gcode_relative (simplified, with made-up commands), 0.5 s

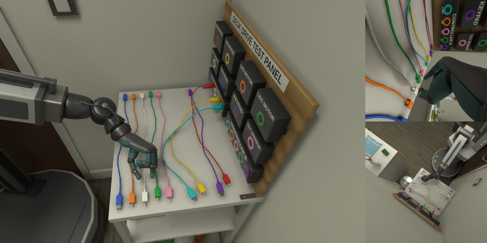R 635 38 48, 17 -70 -69, 97 23 1, 9, tips 15 27 122, 15 68 123, 6 36 87, -9 32 79, -18 32 70. Base. Camera 778 -288 644, -8 69 -72, 99 13 2

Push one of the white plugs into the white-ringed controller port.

G91 G1 X-0.4 Y-15.0 Z-9.6 A-2.9 B0.3 C2.5 S9.3
